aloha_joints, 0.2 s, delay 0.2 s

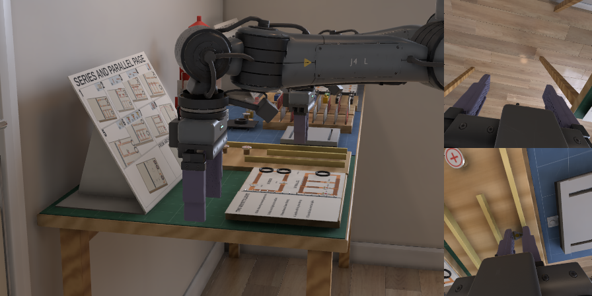R joints -5 -1 23 88 -8 -83 -10, 366 -381 51, 0 0 -100, -9 -100 0, 18. L joints 5 2 24 91 0 -97 -24, 429 419 146, 0 0 -100, 0 -100 0, 94. Torso joints 716. Base. Camera 214 1330 466, 20 -95 -25, -98 -20 0
[0.088, 0.039, 0.417, 1.596, 0.000, -1.693, -0.419, 1.00, -0.094, -0.023, 0.407, 1.540, -0.143, -1.444, -0.170, 0.19, 0.716, 0.000, 0.000, 0.000]

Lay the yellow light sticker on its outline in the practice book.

[0.088, 0.039, 0.417, 1.596, 0.000, -1.692, -0.419, 1.00, -0.242, -0.059, 0.134, 1.699, 0.196, -1.447, 0.230, 0.17, 0.716, 0.000, 0.000, 0.000]
